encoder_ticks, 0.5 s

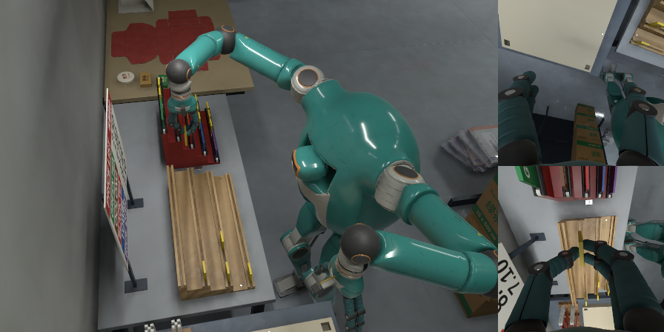R joints 84 81 -53 105 -78 102 60, 434 -317 1066, -1 0 -100, -97 25 1, 0, tips 0 -9 145, 12 9 146, -12 9 147. L joints 117 108 -82 113 -64 105 -57, 332 407 1155, 0 0 -100, 0 -100 0, 126, tips 0 75 145, 12 -74 147, -12 -74 147. Torso joints 475. Base. Camera 717 689 2083, -30 -58 -76, -90 42 4
3000,2968,1441,3245,1157,3207,2736,0,0,-9,145,12,9,146,-12,9,147,3376,3273,1120,3331,1316,3237,1394,126,0,75,145,12,-74,147,-12,-74,147,475,0,0,2048

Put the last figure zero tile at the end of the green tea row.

2960,3098,1472,3118,1167,3238,2488,0,0,6,137,12,-4,141,-12,-5,141,3376,3273,1120,3331,1316,3238,1394,126,0,75,145,12,-74,147,-12,-74,147,475,0,0,2048
